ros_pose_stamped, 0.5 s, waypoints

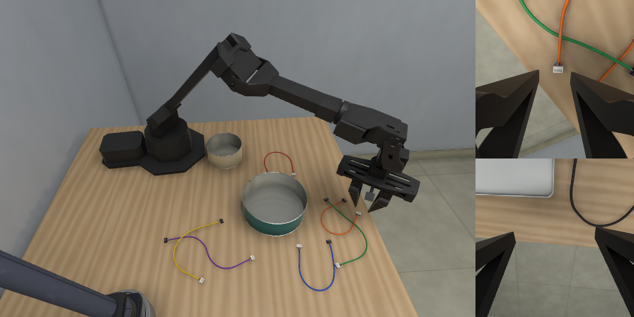R 395 -471 197, -3 -5 -100, -5 100 -5, 66. L 517 164 44, 4 -2 -100, -74 67 -4, 26. Camera 193 -163 564, 8 70 -70, 99 -13 -2
right_pose: {position: {x: 0.3947, y: -0.4710, z: 0.1969}, orientation: {x: 0.025, y: -0.999, z: 0.025, w: 0.016}}
right_gripper: {position: 0.0660}
left_pose: {position: {x: 0.5171, y: 0.1640, z: 0.0442}, orientation: {x: -0.407, y: 0.913, z: -0.015, w: 0.014}}
left_gripper: {position: 0.0260}

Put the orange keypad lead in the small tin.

right_pose: {position: {x: 0.3947, y: -0.4709, z: 0.1970}, orientation: {x: 0.025, y: -0.999, z: 0.025, w: 0.016}}
left_pose: {position: {x: 0.5174, y: 0.1680, z: 0.0164}, orientation: {x: -0.412, y: 0.911, z: -0.009, w: 0.010}}
left_gripper: {position: 0.0262}
